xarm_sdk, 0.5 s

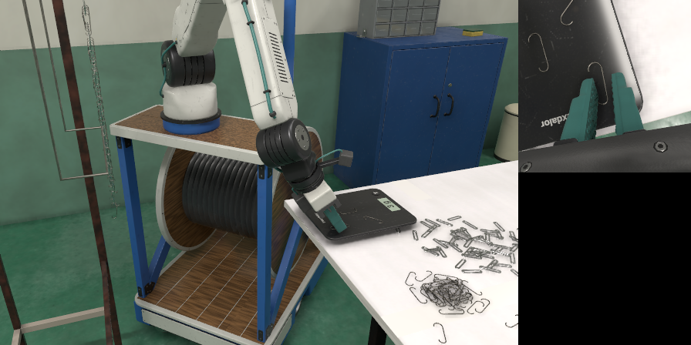R 524 514 36, -35 42 -84, 77 63 0, 16. Camera 1320 714 535, -81 -39 -43, -43 90 0
arm.set_servo_cartesian([523.7, 513.5, 35.6, -179.8, -32.8, 129.2])
arm.set_gripper_position(121)

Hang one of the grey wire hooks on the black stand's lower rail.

arm.set_servo_cartesian([523.9, 513.7, 33.4, -179.8, -32.8, 129.2])
